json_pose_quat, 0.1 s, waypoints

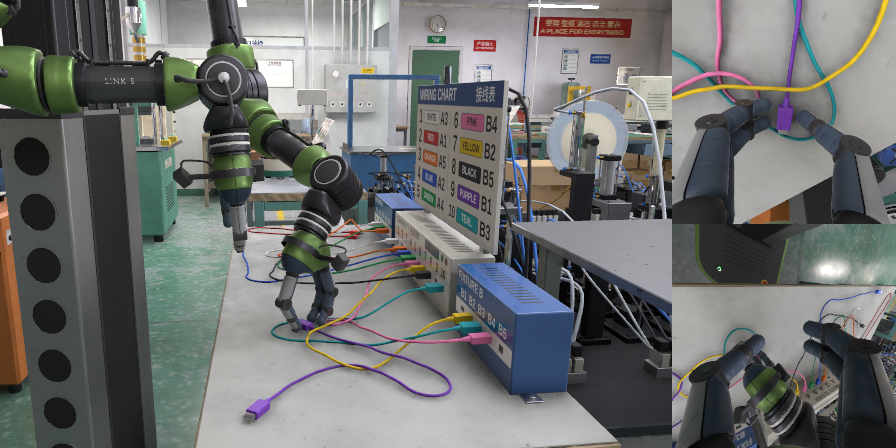R 219 -114 171, -12 49 -87, -36 79 49, 42, tips 0 -30 145, 12 29 147, -12 29 146. L 328 -90 17, 0 0 -100, -60 -80 0, 27, tips 0 23 146, 12 -22 147, -12 -22 146. Base. Camera 497 -982 383, -13 97 -22, 99 13 0
{"right": {"position": [0.219, -0.114, 0.171], "rotation": [0.013, 0.193, -0.946, -0.259], "gripper": 0.042, "thumb": [0.000, -0.030, 0.145], "index": [0.012, 0.029, 0.147], "middle": [-0.012, 0.029, 0.146]}, "left": {"position": [0.328, -0.090, 0.017], "rotation": [0.002, 0.949, -0.314, 0.000], "gripper": 0.027, "thumb": [0.000, 0.023, 0.146], "index": [0.012, -0.022, 0.147], "middle": [-0.012, -0.022, 0.146]}, "base": [0.000, 0.000, 0.000]}

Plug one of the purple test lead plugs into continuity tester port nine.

{"right": {"position": [0.220, -0.113, 0.171], "rotation": [0.014, 0.193, -0.946, -0.258]}, "left": {"position": [0.326, -0.090, 0.017], "rotation": [0.001, 0.949, -0.314, -0.001], "gripper": 0.017, "thumb": [0.000, 0.018, 0.146], "index": [0.012, -0.017, 0.147], "middle": [-0.012, -0.017, 0.146]}, "base": [0.000, 0.000, -0.001]}
